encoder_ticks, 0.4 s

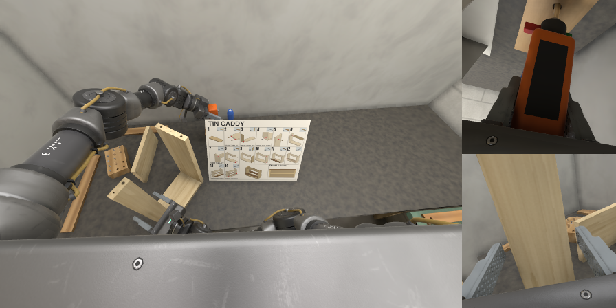R joints 20 -6 -107 84 45 -10 -161, 278 278 177, 50 87 1, 87 -50 0, 84. L joints 75 11 -108 40 -23 37 62, 709 47 173, 15 -74 -65, 98 21 -1, 42. Torso joints 863. Base. Camera 118 -3 764, 53 -2 -85, -3 -100 0
2280,1981,831,3003,2560,1931,220,84,2900,2173,815,2503,1784,2471,2752,42,863,0,0,2048

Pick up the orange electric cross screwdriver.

2278,2032,813,3071,2584,1929,192,50,2934,2202,831,2574,1757,2435,2762,32,863,0,0,2048
